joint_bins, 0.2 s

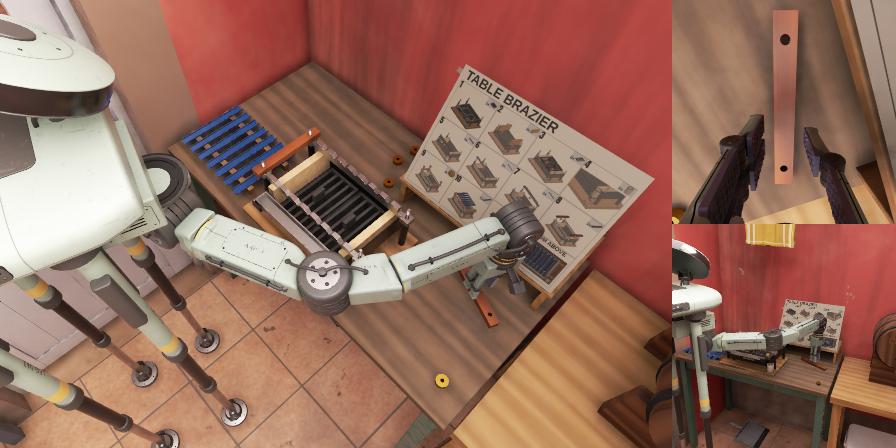R joints 61 94 -85 55 90 -96 -88, 783 -369 58, 0 0 -100, 99 -14 0, 38. Torso joints 619. Base. Camera 281 -621 1022, 25 48 -84, 89 -46 0

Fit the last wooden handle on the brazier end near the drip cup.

128 127 128 129 127 129 128 81 128 128 128 128
